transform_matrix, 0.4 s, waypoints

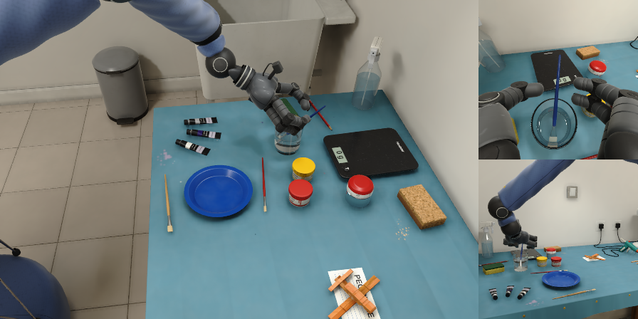R 856 -719 123, 37 -78 -50, -90 -43 1, 48, tips 0 -36 159, 15 34 160, -15 34 160. Camera 77 -1113 817, 55 44 -71, 62 -79 -1
matrix: 0.226 -0.901 0.369 0.856 -0.445 -0.433 -0.784 -0.719 0.866 0.013 -0.499 0.123; gripper: 0.048; thumb: 0.000 -0.036 0.159; index: 0.015 0.034 0.160; middle: -0.015 0.034 0.160

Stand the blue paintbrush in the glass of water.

matrix: 0.259 -0.902 0.346 0.837 -0.518 -0.432 -0.738 -0.678 0.815 0.012 -0.579 0.178
